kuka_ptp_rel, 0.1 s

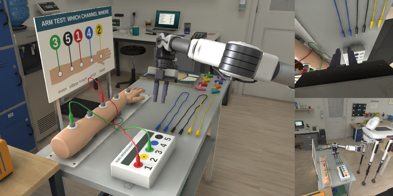R joints -51 109 96 89 86 101 45, 777 141 120, -7 38 -92, -99 -17 1, 21. Torso joints 554. Base. Camera 349 920 540, 48 -77 -42, -85 -53 0

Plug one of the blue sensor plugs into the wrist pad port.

PTP_REL {A1 0.01, A2 -0.13, A3 0.17, A4 0.49, A5 0.17, A6 -0.14, A7 -0.32}
